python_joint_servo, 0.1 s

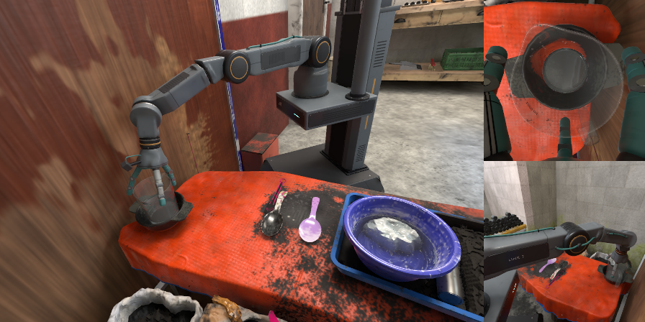R joints -20 81 28 -8 66 69, 770 290 576, 20 22 -96, 33 -93 -14, 142, tips 0 -83 147, 71 42 147, -70 42 147. Torso joints 296. Camera 593 921 1024, -16 -83 -54, -96 26 -12
arm.servo_j([-0.341, 1.417, 0.484, -0.146, 1.152, 1.203])
arm.gripper.move(0.142)
arm.move_thumb(0.000, -0.083, 0.147)
arm.move_index(0.071, 0.042, 0.147)
arm.move_middle(-0.070, 0.042, 0.147)
torso.move(0.296)

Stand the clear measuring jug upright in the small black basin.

arm.move_thumb(0.000, -0.082, 0.147)
arm.move_index(0.072, 0.042, 0.147)
